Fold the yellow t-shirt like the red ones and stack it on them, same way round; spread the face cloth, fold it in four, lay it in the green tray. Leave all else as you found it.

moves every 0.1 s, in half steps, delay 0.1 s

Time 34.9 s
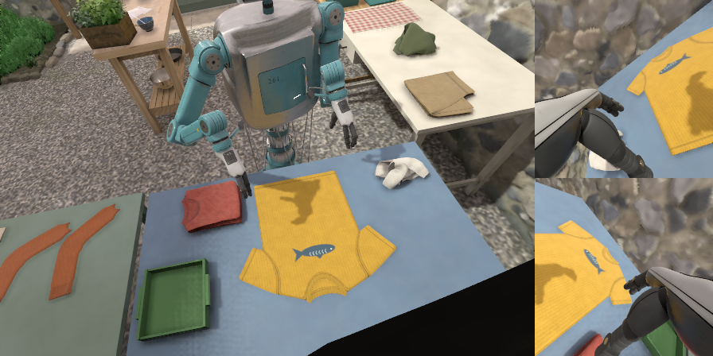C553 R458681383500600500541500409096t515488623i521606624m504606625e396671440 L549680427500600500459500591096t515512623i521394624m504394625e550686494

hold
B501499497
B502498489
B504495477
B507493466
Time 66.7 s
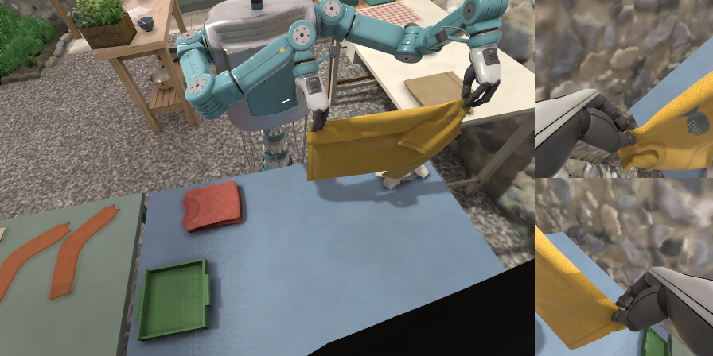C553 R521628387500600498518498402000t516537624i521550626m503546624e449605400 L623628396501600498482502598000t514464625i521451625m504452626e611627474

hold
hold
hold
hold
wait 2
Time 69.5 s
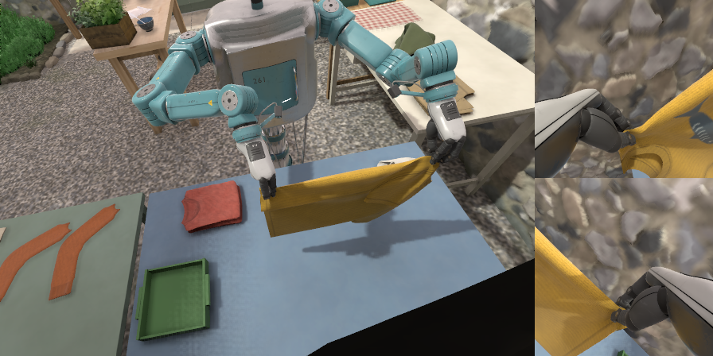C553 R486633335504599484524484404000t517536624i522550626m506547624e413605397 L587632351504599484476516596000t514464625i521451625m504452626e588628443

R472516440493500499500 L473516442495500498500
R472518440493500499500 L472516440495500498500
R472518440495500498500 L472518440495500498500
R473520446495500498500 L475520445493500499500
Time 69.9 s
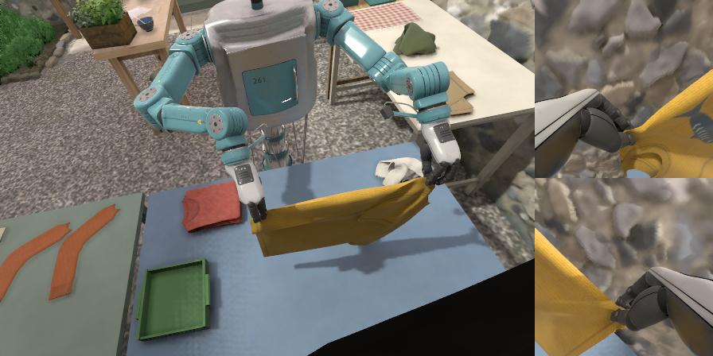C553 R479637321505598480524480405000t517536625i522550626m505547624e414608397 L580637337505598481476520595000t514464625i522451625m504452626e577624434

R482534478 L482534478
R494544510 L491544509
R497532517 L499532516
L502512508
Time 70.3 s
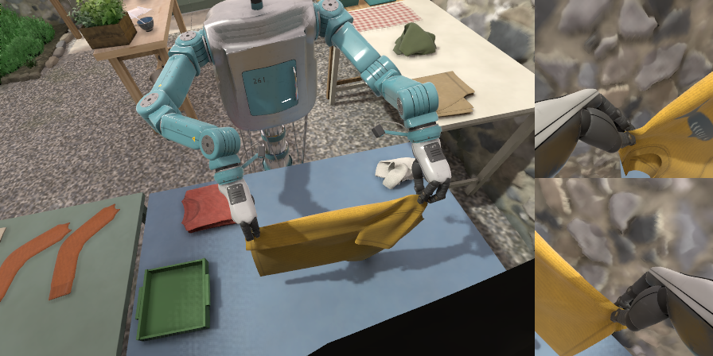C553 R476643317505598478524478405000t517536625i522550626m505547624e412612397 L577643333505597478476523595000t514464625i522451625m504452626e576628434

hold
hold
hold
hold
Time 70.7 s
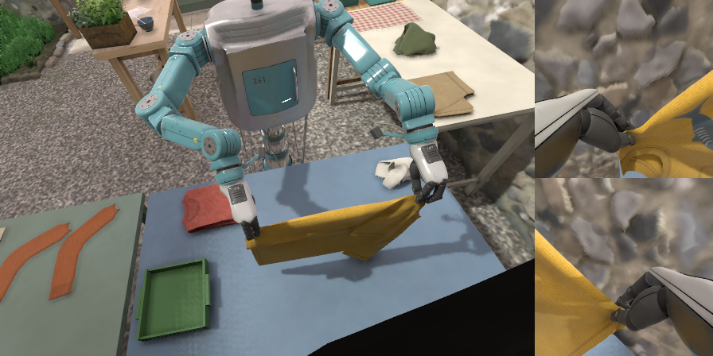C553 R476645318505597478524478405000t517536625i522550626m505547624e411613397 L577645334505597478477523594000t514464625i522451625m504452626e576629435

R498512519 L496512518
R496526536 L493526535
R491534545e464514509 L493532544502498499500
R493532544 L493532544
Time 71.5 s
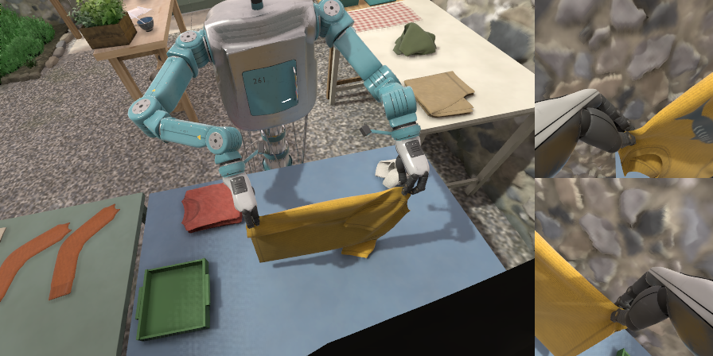C553 R474654331505597478524477406000t517536625i522550626m505547624e401618401 L575654347506597478476523594000t514464625i522451625m504452626e583642445

R492532542 L494532541
R492532542 L494532541
R495532543 L492532542
R492534542e483512511 L493532544
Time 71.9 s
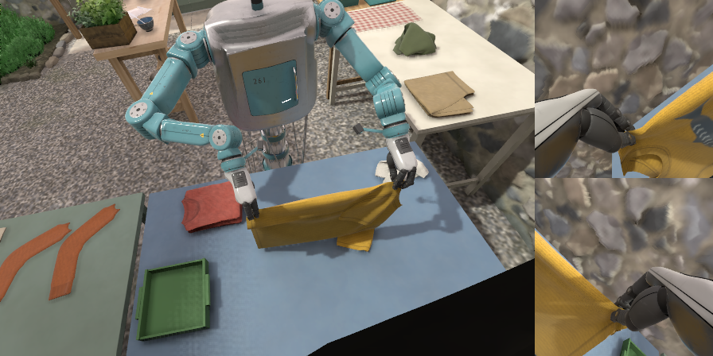C553 R473661340506597478524477406000t517536625i522550626m505547624e396622403 L573661356506597478476523594000t514464625i522451625m504452626e587649453

R494532541e483510511 L492532542
R494530541e483512511 L494532541
R494532541 L494532541
R492530538 L495530538
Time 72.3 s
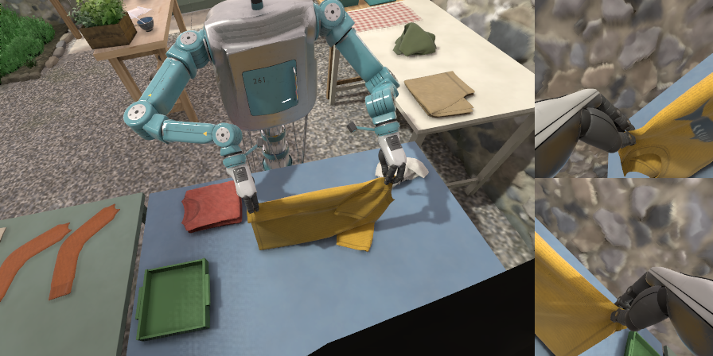C553 R471668349506597478524477406000t517536625i522550626m505547624e392625406 L572668365506597478476522594000t514464625i522451625m504452626e589654462

R496518524 L496518522
L499506507
hold
hold
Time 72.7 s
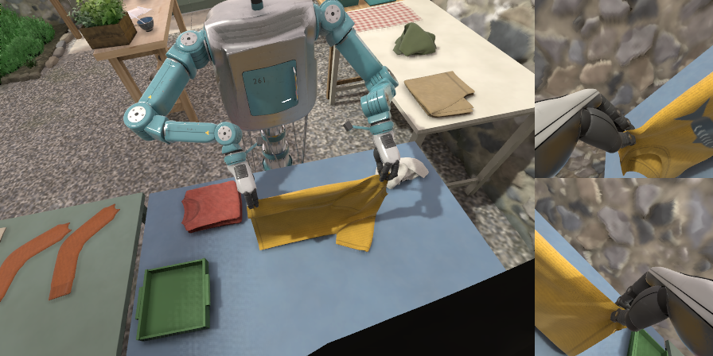C553 R470672355506597478523477405000t517536625i522550626m505547624e390627407 L571672371506597478476522594000t514464625i522451625m504452626e591656467

L500500500
hold
hold
hold
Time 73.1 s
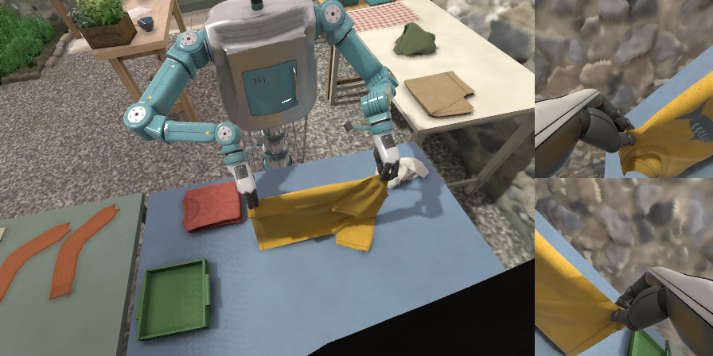C553 R470672354505597478524477405000t517536625i522550626m505547624e391627407 L571672371506598479476522594000t514464625i522451625m504452626e591656467

hold
hold
hold
hold
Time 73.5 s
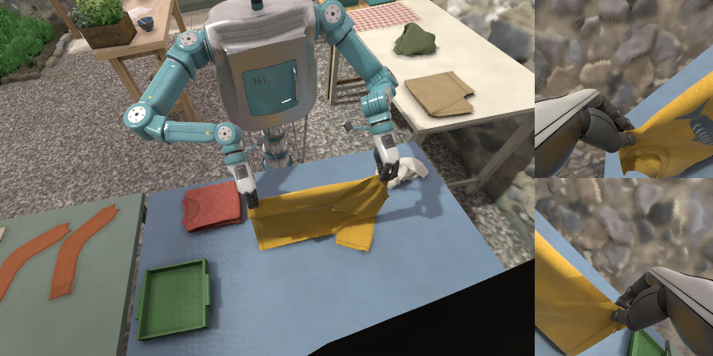C553 R470672354505597478524478405000t517536625i522550626m505547624e391627407 L571672371506598479476522594000t514464625i522451625m504452626e591656467

hold
hold
hold
hold
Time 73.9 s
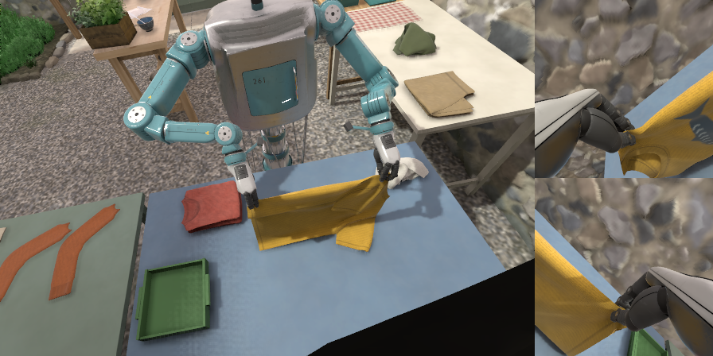C553 R470672354505597478524477405000t517536625i522550626m505547624e391627407 L571672371506598479476522594000t514464625i522451625m504452626e591656467

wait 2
R499502503 L499502503
R496514518 L497514517
R494528532 L496526531
R493534539500498500500 L496532540500502500500
R493532539 L494534541
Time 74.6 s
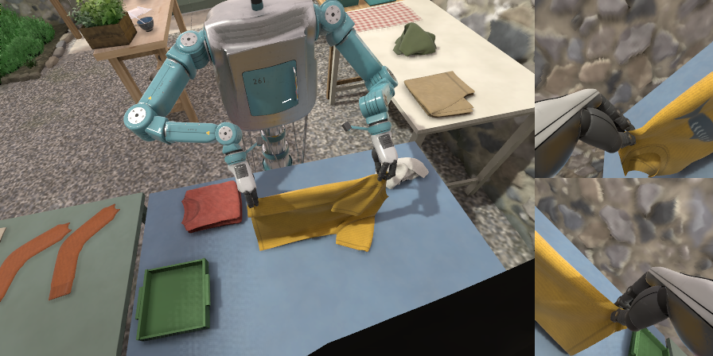C553 R470675358505597478524477405000t517536625i522550626m505547624e389629409 L570675374506598479476522594000t514464625i522451625m504452626e591658470

R493532539 L493534539
R492532538 L494532537
R492532538e492510511 L494530537
R494532537 L495532538
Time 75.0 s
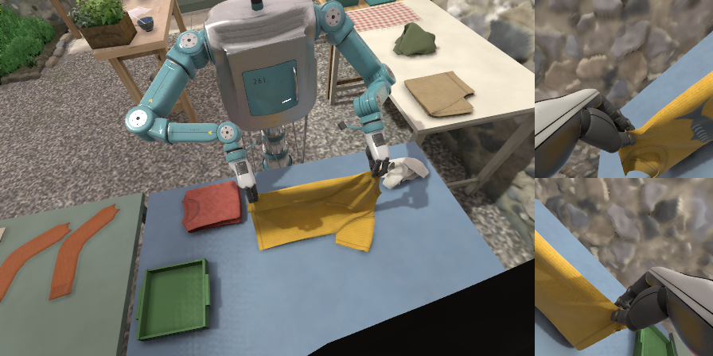C553 R468682366506597478524477406000t517536625i522550626m505547624e387633412 L569682382506597478477522595000t514464625i522451625m504452626e593661479

R494532537 L495532538
R494532537 L494532537
R494532537 L495532534
R494532537 L495532534
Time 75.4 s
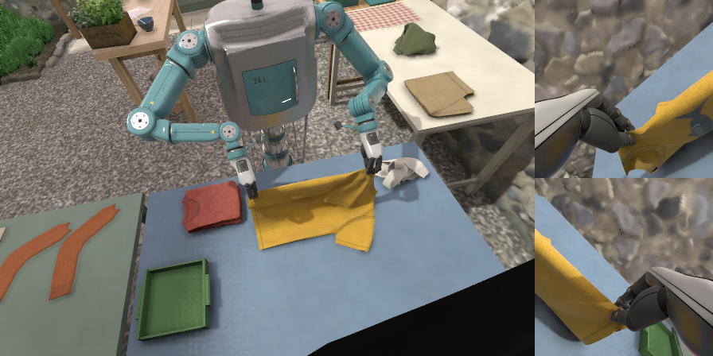C553 R467689374506597478524477406000t517536625i522550626m505547624e385636414 L568689391506597478477522595000t514464625i522451625m504452626e593662488

R493532535 L496532536
R495532534 L496532536
R495532534 L495534534
R495532534 L494532532
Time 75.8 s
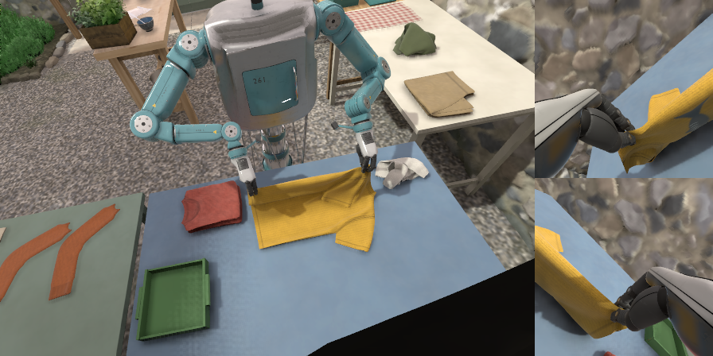C553 R466696382506597478524477406000t517536625i522550626m505547624e384641417 L567696398506597478477522595000t514464625i522451625m504452626e593663496

R494532532e498514510 L495532534e503498532
R494532532 L495532534
R494532532 L495532534
R495532534 L494532532
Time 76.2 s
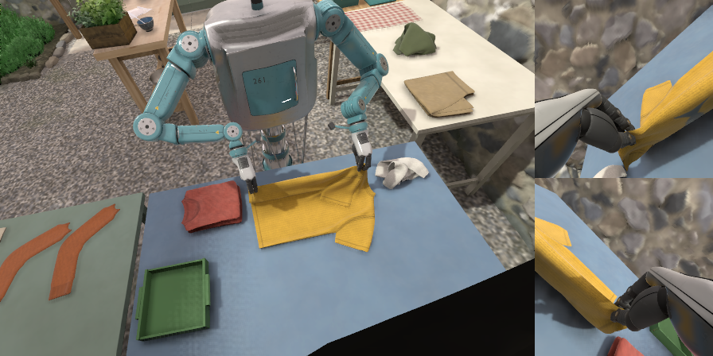C553 R464703389506597478524477406000t517536625i522550626m505547624e384644420 L566703405506597478477522595000t514464625i522451625m504452626e593664503

R495532534 L496532531
R494532532 L496532531
R495532530 L496532531
R496532531 L496532531
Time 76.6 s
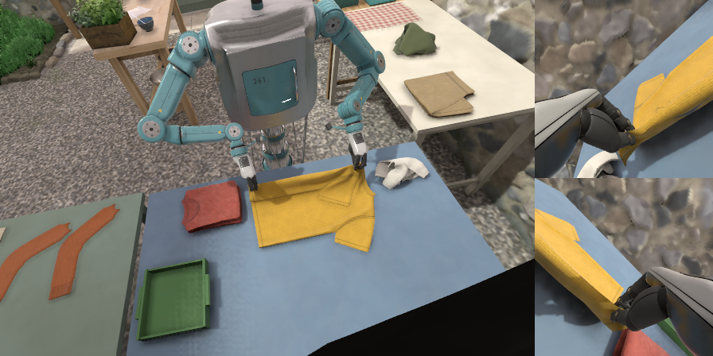C553 R463710396506597478524477406000t517536625i522550626m505547624e384649424 L564710412505597478477522595000t514464625i522451625m504452626e592664510

R494532532e503514510 L495532530
R493532530 L495534530
R495532530 L496534531
R496532531 L494532532
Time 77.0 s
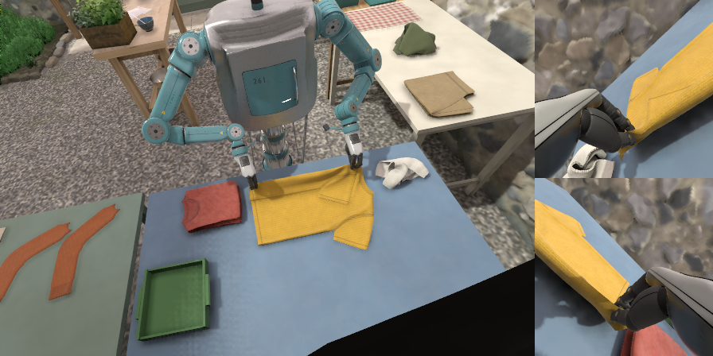C553 R462718404506597478524477406000t517536625i522550626m505547624e384653427 L563718420505598478477522595000t514464625i521451625m504452626e590664518

R496532531 L496532531
R495532530 L496532531
R495532530 L495532530e491498522
R495530530 L496530527e492498520
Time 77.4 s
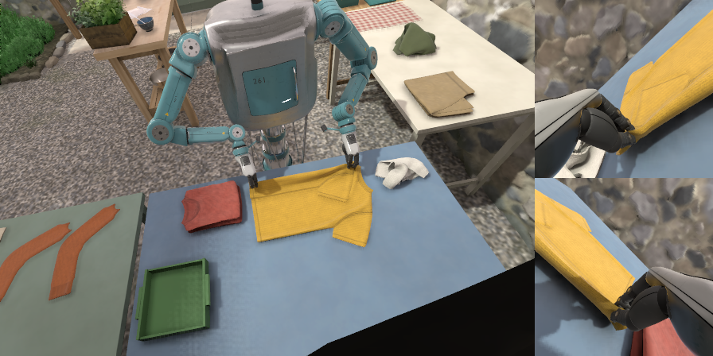C553 R461724409506597478524477406000t517536625i522550626m505547624e385656430 L562724426506598478477522595000t514464625i521451625m504452626e587664522

R496518518 L497518517e493500513
R498506505 L498506505e498500505
hold
hold
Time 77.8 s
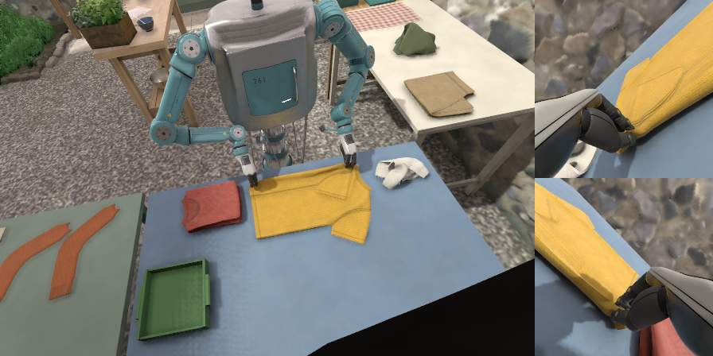C553 R460728413506597478524477406000t517536625i522550626m505547624e385658432 L562728429505597478477522595000t514464625i521451625m504452626e586664525

hold
hold
R502502499503500501500t502534484i496476488 L501502502t506464483i497523488m501511493
R504504500505502502500t501523490i497487493m499499497 L501502502503500501500t504476490i498512494m500502496
R503502501505502502500t499502498i499506500m499512501 L499502503505500502500t502498498i500493500m500488501
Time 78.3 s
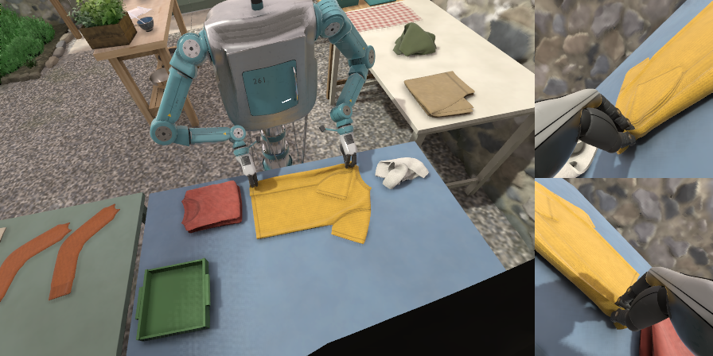C553 R461728414505598480524479405000t516537624i520551626m505547624e386659432 L562728430505598479477521595000t513463625i521450626m503452625e586664525

R501500502505500502500t499488500i501516501m499517501 L499500503505500502500t502512499i500482500m501478501
R498500501t499485500i503518499m500521501 Lt502516500i501481500m501482500
R498500501504500500500i502515499m500515500 L500500500503500501500t501516501i500484499m501487499
R499498503504500500500t500495500i501506499m500507500 L500498500505500502500t500506501i500493500m500496500
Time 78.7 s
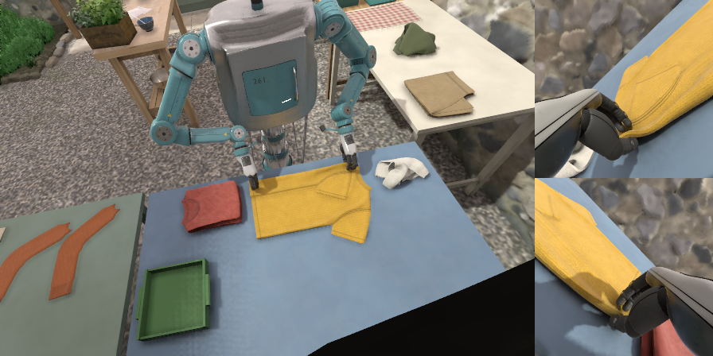C553 R461729414504598483524482405025t515526624i521567626m504566625e386658432 L562729430504598482476519595026t515474624i521433626m504432625e587663524

R501498502505500502500i500501500 L500498500505500502500i500499500m500499500
R501498502505500502500 L499498503505500502500t500499500
R501496502 L500496504
R499492507503500501500 L499492507503500501500
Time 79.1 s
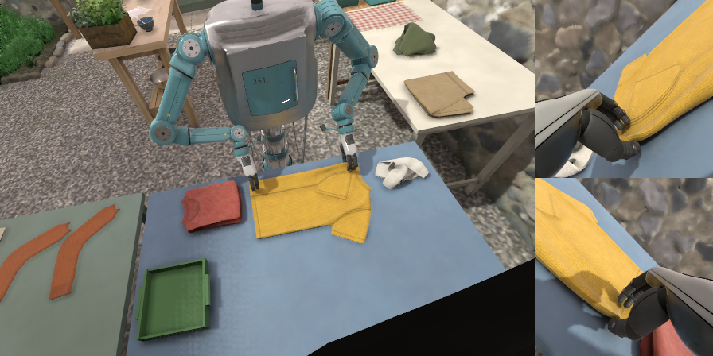C553 R461728414504599486524486404031t515524624i521570625m504570625e386658431 L561728431503599486476515596032t515477625i521429625m504429625e589663523

R497486513 L497488513
R496476515e496492496 L496478515
R497466513 L499464512
R500450500503500501500 L502448499503500501500
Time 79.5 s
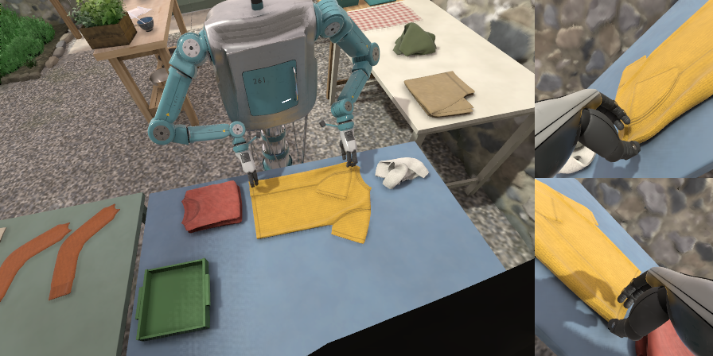C553 R460724417503599487524487404031t515524624i521570625m504570625e385657431 L561724433503599486476514596032t515477624i521430625m504429625e590661524

R503440487505500502500 L501440488507500501500
R503458487505500502500 L501458488
L500484496503500501500
R500498500
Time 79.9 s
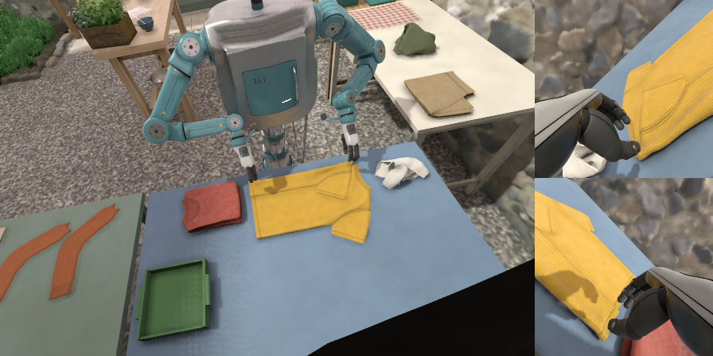C553 R461715415502599490524490403031t515524624i521570625m504570625e383653429 L561715432503599490476511596032t515477624i521430625m504429625e594658522

hold
hold
hold
R503486474502502499500 L501486466502502499500
R508472449504502500500t500506499i500496499m500499500e502474472 L500470433504504500500
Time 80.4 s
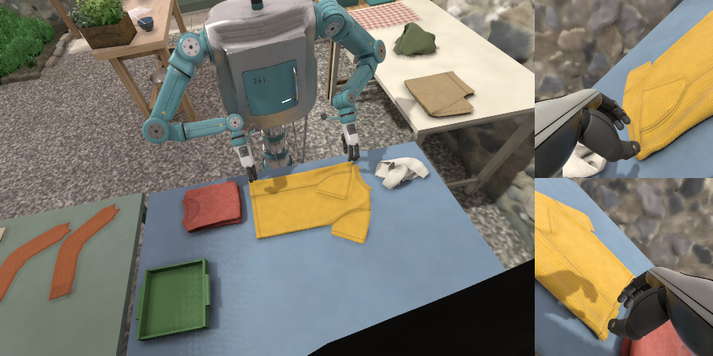C553 R461714416502599490524490403031t515524624i521570625m504570625e383653428 L561715432502599490476510596032t515477624i521430625m504429625e594658521

R511466436505502502500t500502500i500499500e505468466 L499464418505504502500
R511466436505502502500t500504500i500498500m500499500e505470470 L497466419505504502500
R508464440504504500500t501511498i500493499m500496499e504472473 L496466421503504501500
R508468440503504501500t500500501i500500501m500500501e507474474 L498468420503506501500
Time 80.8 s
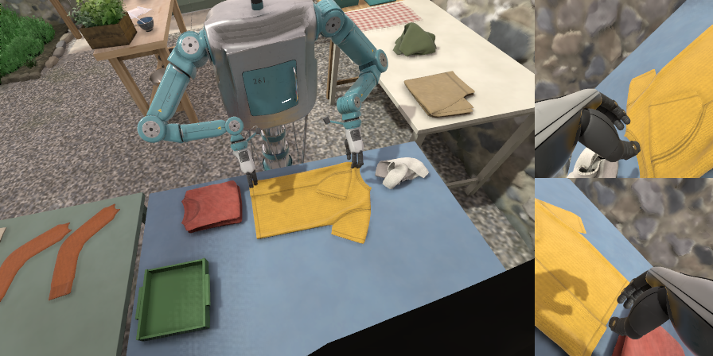C553 R462708404502600494523493403027t515527624i521568625m504569625e384647422 L561708416502600493479507597032t515477624i521430625m504429625e594663506

R510480435503502501500t500506499i500496500m500497500 L498480411503506501500
R512492431503502501500t499494502i500503501m500500501 L497492405503508501500
R512500431502504499500t500495501i500502500 L495498402503510501500
R511500432 L497498401500510500500
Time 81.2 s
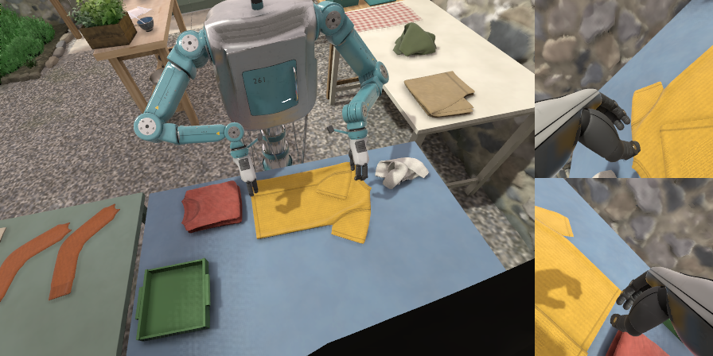C553 R465703388501600496520496402021t515530624i521565625m504567625e387643417 L560704395501600496484504599032t515477624i521430625m504429625e589665483

R511500432500502500500 L497498401500508500500
R511500432501502502500e522488478 L495500402500508500500
R511500432503502501500e524488477 L497500401500510500500
R511500429502504499500e526490480 L497500401500510500500
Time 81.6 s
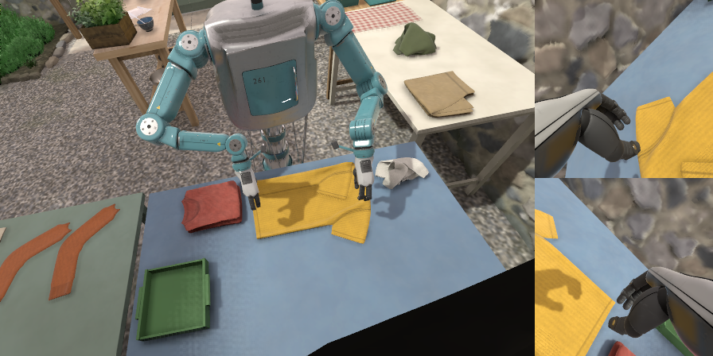C553 R467704375500600497518497402026t515526625i521567625m504567626e391641413 L559703376501600497490503599032t515477624i521430625m504429625e583664469

R512498431 L497500401500508500500
R511498436500502500500 L497500410500508500500
R505500462 L499500445
hold
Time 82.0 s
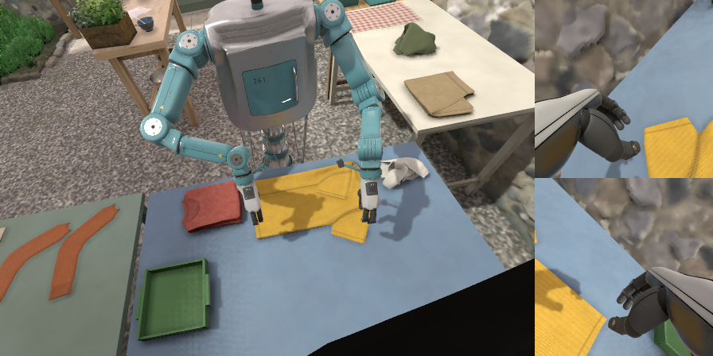C553 R469704361500600499516499401026t515526625i521567625m504567626e397640409 L558703355500600499497501600032t515477624i521430625m504429625e574656451

R500498500 L502502499497500499500
hold
hold
hold
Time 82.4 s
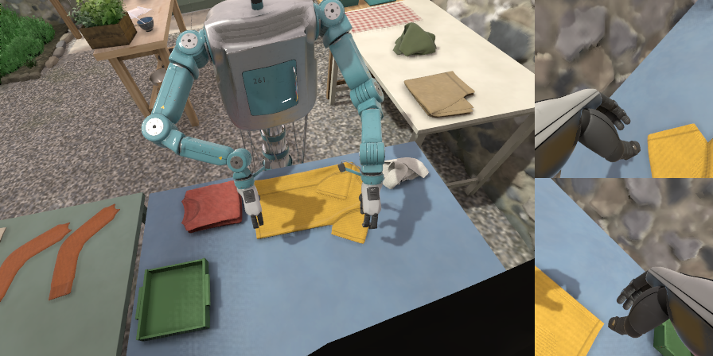C553 R469703359500600499516498401026t515526625i521567625m504567626e397639409 L558703353500600498498502600032t515477624i521430625m504429625e573655449

hold
R501506502e500516504 L500504500
R500520500e500554518 L500518500e496524502
R500536500e502586526 L500536500e492546502
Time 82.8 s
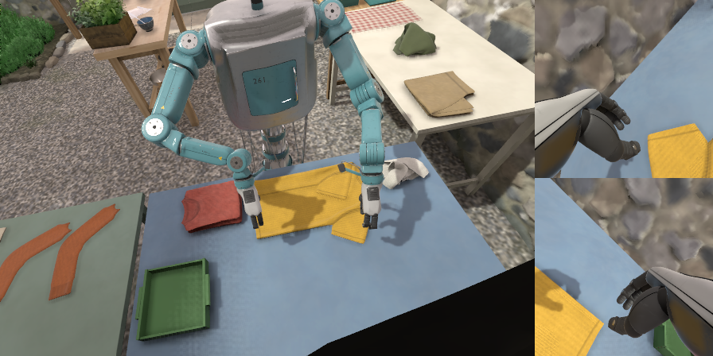C553 R469704359500600498516498401026t515526625i521567625m504567626e397641409 L558704353500600498498502600032t515477624i521430625m504429625e573656449

R500550500e505598529 L500550500e489558501
R502554499500500500500e509596527 L500556500e489560501
R500546500e509586522 L500548500e491556500
R500540500e508578521 L500540500500500500500e493554499
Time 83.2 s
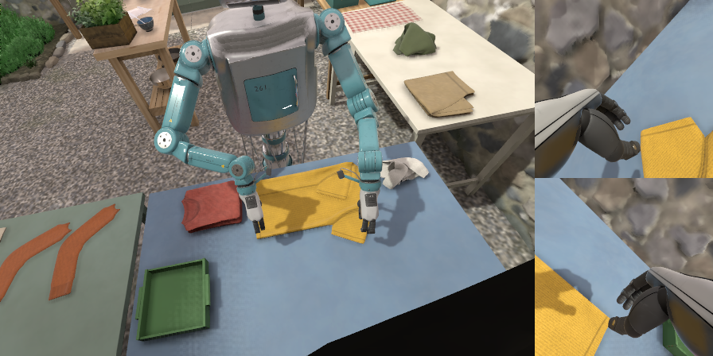C553 R469714359501600499516499401026t515526625i521567625m504567626e398660415 L558714353500600498498502600032t515477624i521430625m504429625e571667449

R500540500e511578521 L500538500e495552498
R500532500e513578522 L500532500e496552500
R500516500e515566521 Le497542499
Re512536514
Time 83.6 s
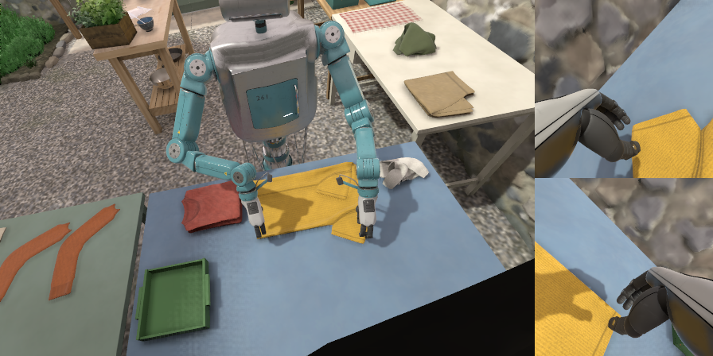C553 R469722359501600499516499401026t515526625i521567625m504567626e401677420 L558722353500600498498502600032t515477624i521430625m504429625e570679449

hold
hold
hold
R500516500 L501518497
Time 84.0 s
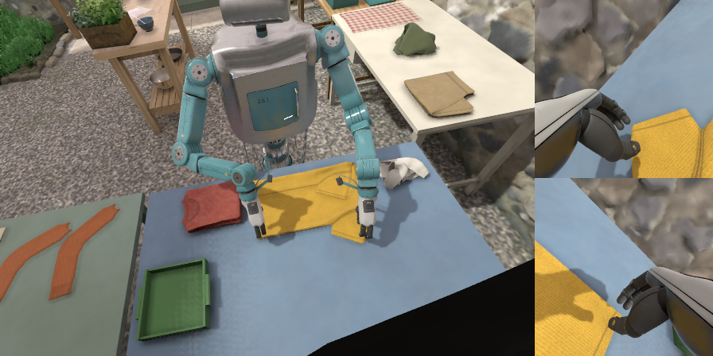C553 R469722359500600499516499401026t515526625i521567625m504567626e402682422 L558722353500600498498502600032t515477624i521430625m504429625e570681449

R499532498 L500534496
R499538498503502501500 L499540494503500501500
R501534497 L499536494
R502522499 L500522496
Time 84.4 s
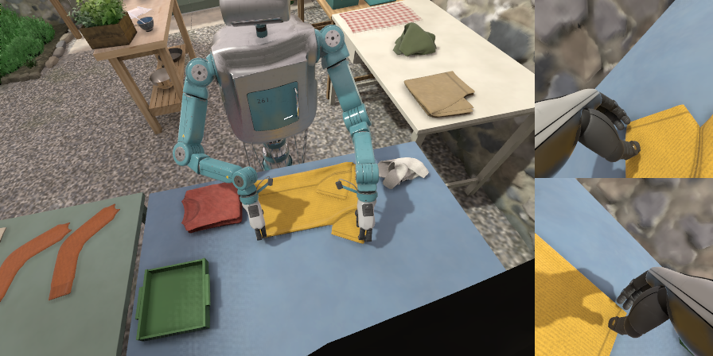C553 R469727358500600500516500401026t515526625i521567625m504567626e403683423 L558728352500600499498501600032t515477624i521430625m504429625e568681448

hold
R498502501
hold
L500502500
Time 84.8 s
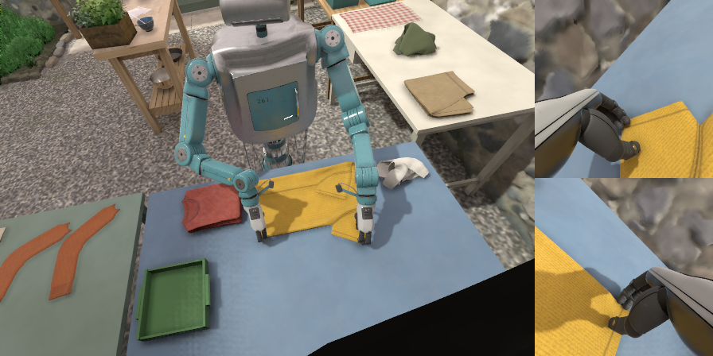C553 R469730358500600500515500401026t515526625i521567625m504567626e404683423 L558730351500600499498501600032t515477624i521430625m504429625e567681448

R500502500 L500504500
R500504500 L500506500
R500506500 L500506500
R500506500 L500506500
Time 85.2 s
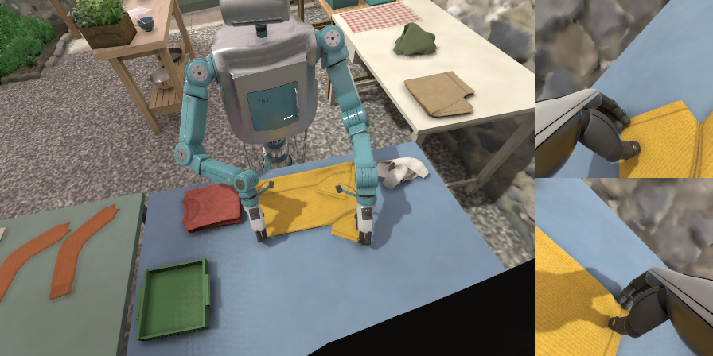C553 R469731358500600500515500401026t515526625i521567625m504567626e404684423 L558731351500600499498501600032t515477624i521430625m504430625e567681448

L500508500
R500504500
hold
R500506500
Rt500499499
hold
Rm500501500
R500506500t499500500 Lt500499500
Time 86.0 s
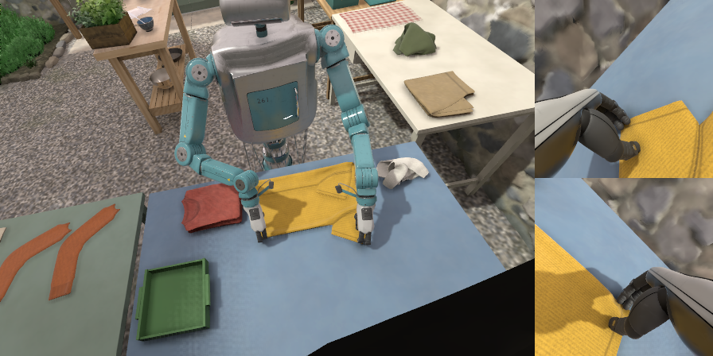C553 R469731358500600500515500401026t515526624i521567625m504567625e404684423 L558731351500600499498501600032t515477624i521430625m504430625e567681448

hold
Rt500501500i500498500m500499500
Rt501507499i500495499m500497499 L501508502t500497500i500502500m500502500
Rt502517496i500488497m500493498 L500508504t500495500i500505500m500505500
R499506503t503528490i499482493m500490496 L501508506
R500504504t503527489i499482493m500490497 L502510508t500495500i500505500m500505500
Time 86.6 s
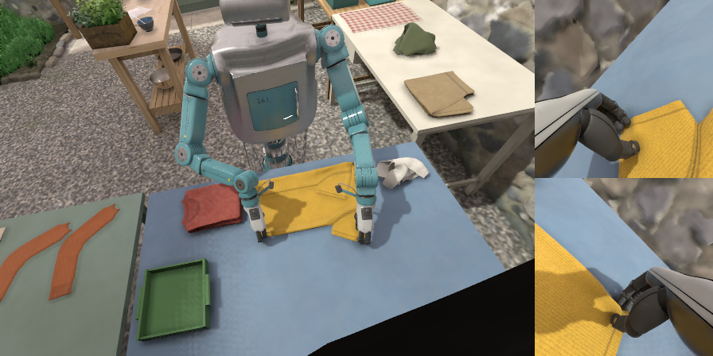C553 R469732359500600500515500401010t516536622i521559623m504562624e404684423 L558731352500600499498501600027t515475624i521433625m504433625e567681448

R500502504m500492498 L502508508t500495500i500505500m500505500
R500504504t502518492i500486495 L500508509t500495500i500505500m500505500
R499506503t502519491i500484494m500495498 L500510509t500495500i500505500m500505500
R498506505t502519491m500494498 L500510509t500495500i500505500m500505500
